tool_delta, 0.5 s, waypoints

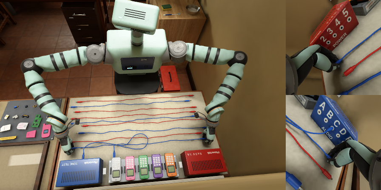R -349 872 174, 0 100 1, 17 1 -99, 5, tips 13 29 104, 20 48 105, 5 47 105. L 387 871 233, 0 100 0, -10 0 100, 5, tips 13 -29 104, 20 -47 106, 5 -48 105. Base. Camera 892, 3 86 51, 100 -4 0

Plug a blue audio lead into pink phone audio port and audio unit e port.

R500498442500500482495t501515494i499492497m499492496 L540504440500500518495t502485494i498509497m500507497 B500500500
